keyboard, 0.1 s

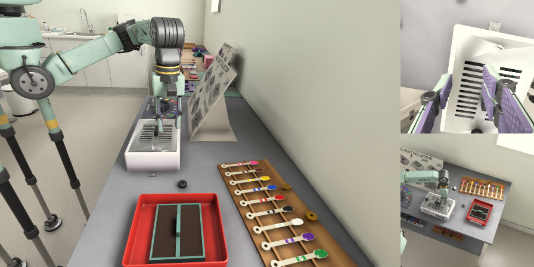R -82 280 543, -1 100 0, -97 -1 -26, 40. Base. Camera 415, 3 50 87, 100 -5 0

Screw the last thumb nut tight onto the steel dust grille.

> d6 f2 s16 q11
